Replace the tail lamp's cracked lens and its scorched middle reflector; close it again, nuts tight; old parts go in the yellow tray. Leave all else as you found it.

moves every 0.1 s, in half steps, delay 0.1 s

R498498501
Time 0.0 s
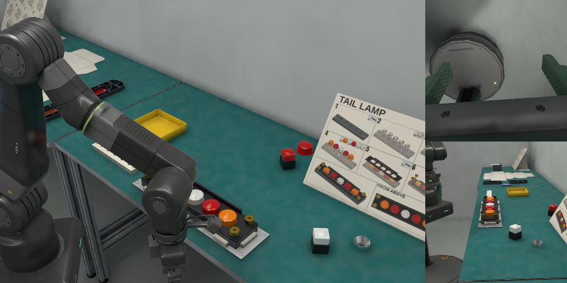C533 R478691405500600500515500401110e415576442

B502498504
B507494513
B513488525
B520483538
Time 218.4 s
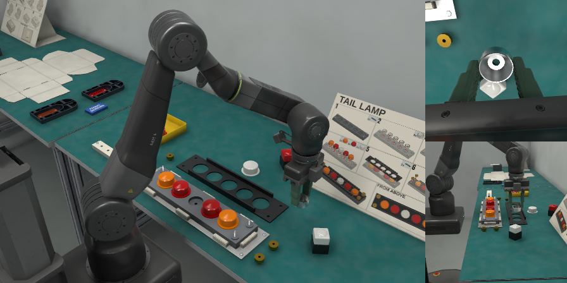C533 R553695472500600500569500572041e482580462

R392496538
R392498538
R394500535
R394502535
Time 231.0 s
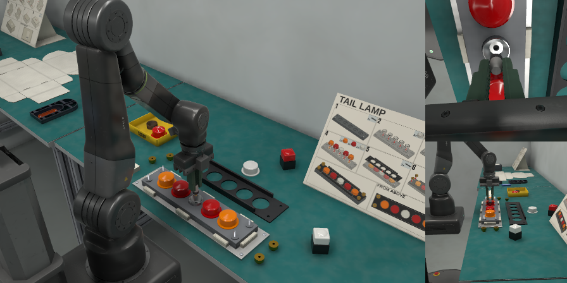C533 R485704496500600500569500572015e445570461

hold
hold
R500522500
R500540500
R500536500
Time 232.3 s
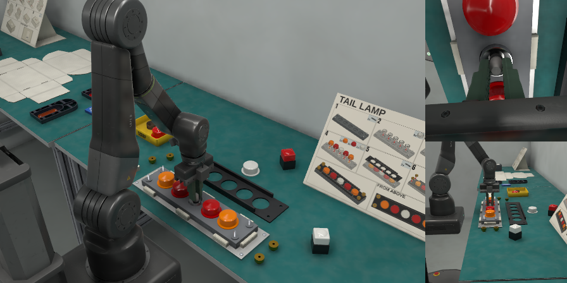C533 R485714496500600500569500572015e451572471

R500518500
R500522500
hold
hold
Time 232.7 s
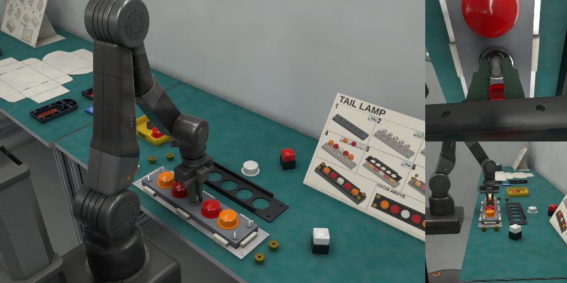C533 R485714496500600500569500572015e452573472

hold
R499508498
R499498498
R499496498
hold
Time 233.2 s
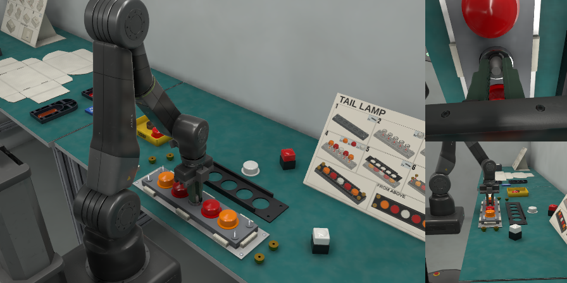C533 R485714496500600500569500572015e451573472

hold
R499496498500500500514
hold
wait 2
R500496500
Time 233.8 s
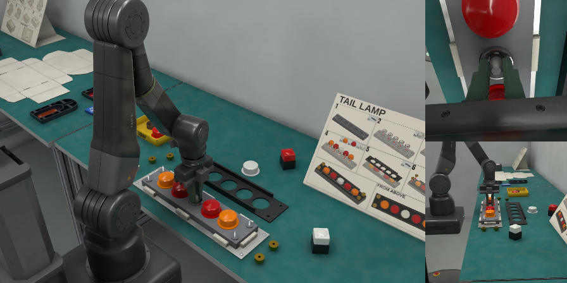C533 R485714496500600500569500572029e451573471

hold
R500488500
R500466500
R509452510500502500540
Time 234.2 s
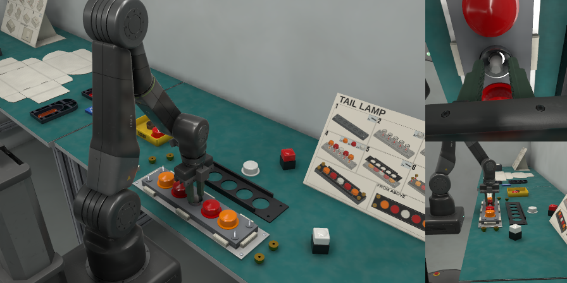C533 R485712496500600500569500572029e449571468

R529452529500504500500
R549464551500506500500
R564478567500508500500
R573488575500508500500
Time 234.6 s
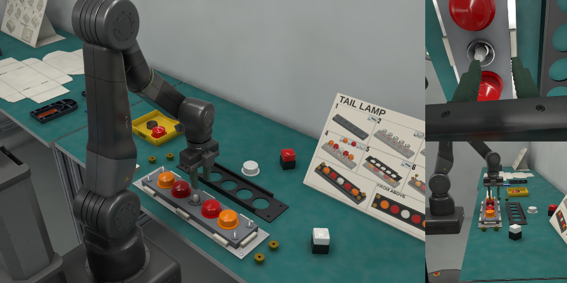C533 R491703502500600500571500570048e448571466

R573494577500508500500
R573498575500508500500
R573500575500506500500
R573504575500506500500
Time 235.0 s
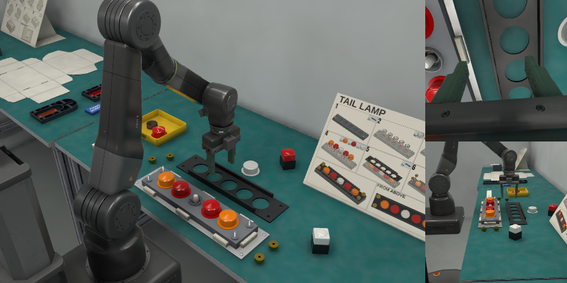C533 R508702521499600500576501565069e461577481

R573510575499508498500
R567518571501508498500
R558528561502508499500
R543534544502506499500
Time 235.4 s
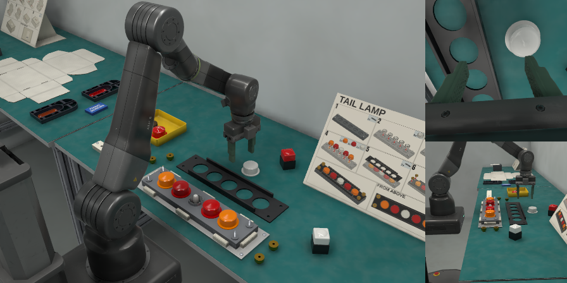C533 R522704535500600499579501562069e469584491

R525534524502504499500
R508526508
R500514500
hold
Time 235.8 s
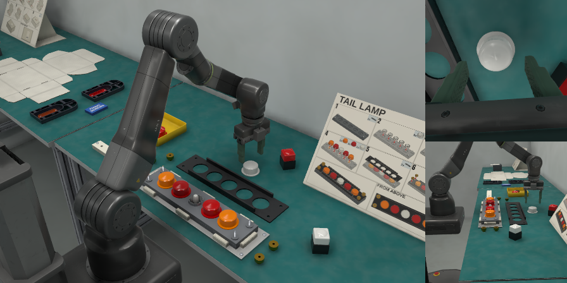C533 R528711541499600500581500559069e475590498

R499500498
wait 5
R498498499
hold
hold
hold
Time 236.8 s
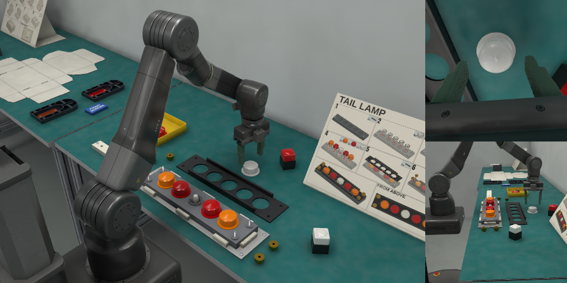C533 R528712541500600500581500559069e475590498

R499514498
R499530498
R499540498
R499536498
R499530496
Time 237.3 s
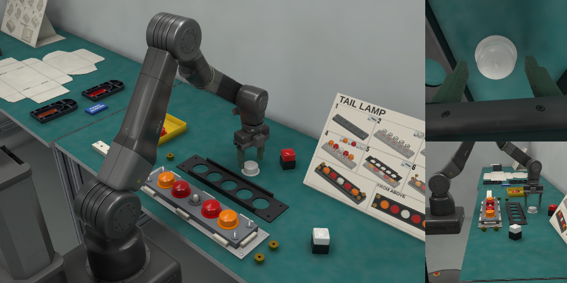C533 R528718541500600500581500559069e477593500

R499520498
hold
R498502499
R498500499499500498476
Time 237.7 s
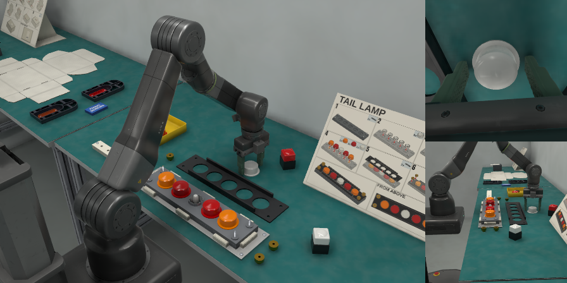C533 R528722541500600500581500559069e479595502

hold
hold
hold
hold
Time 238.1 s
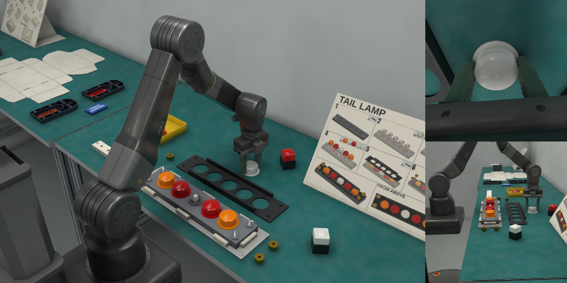C533 R528723541500600500581500559049e479595503

hold
R499494498500500500495
R499486498
R497462497
R492436492500496500500
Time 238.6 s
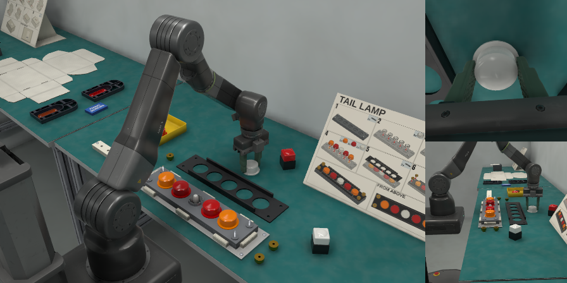C533 R528721541500600500581500559049e478594502

R480416479500494500500
R468412465501494502500
R451422451501492502500
R439440438500492500500
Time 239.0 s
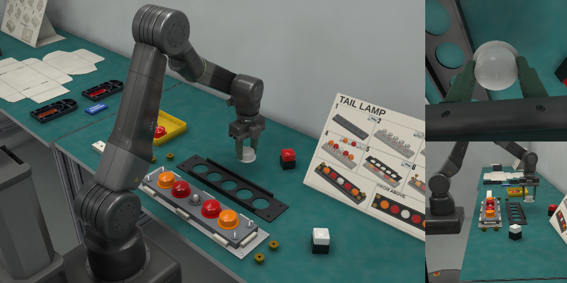C533 R523703536500600500578500562049e471585492

R431460430498494501500
R427476425498494501500
R427490423500494500500
R424498421500494500500
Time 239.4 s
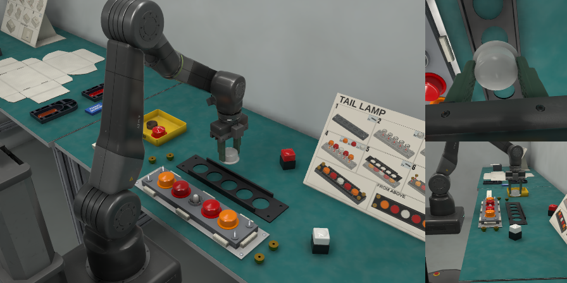C533 R508696521500600500575500566049e458576477

R424504421498494501500
R425506423498494501500
R433512429501494502500
R441518437501494502500
